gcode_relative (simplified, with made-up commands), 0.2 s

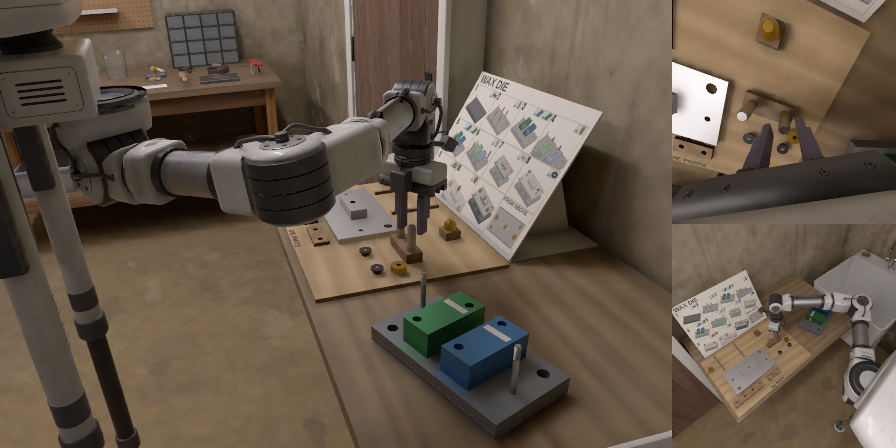R 713 -59 82, 0 1 -100, 48 -88 0, 32. Base. Camera 305 -868 519, 28 86 -43, 94 -33 -5

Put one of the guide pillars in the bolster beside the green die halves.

G91 G1 X0.4 Y-0.3 Z-13.0
